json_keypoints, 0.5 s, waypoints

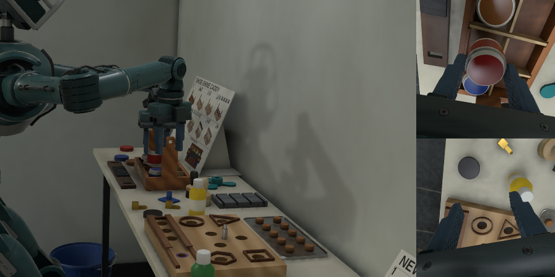R 430 -335 187, 1 0 -100, 89 46 1, 58. L 467 -12 105, -2 2 -100, 100 -4 -2, 49. Base. Camera 28 -1975 574, 29 93 -21, 96 -29 5
{"right": {"points": [429.1, -335.7, 307.3, 395.5, -353.3, 186.9, 465.2, -317.3, 187.8]}, "left": {"points": [469.0, -14.7, 225.4, 501.3, -13.9, 104.8, 432.6, -11.0, 106.1]}, "base": [0.0, 0.0, 0.000]}

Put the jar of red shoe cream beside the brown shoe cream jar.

{"right": {"points": [429.0, -335.8, 307.3, 395.4, -353.3, 186.9, 465.2, -317.3, 187.8]}, "left": {"points": [466.1, -11.8, 209.0, 494.2, -12.0, 88.7, 435.5, -9.5, 89.3]}}
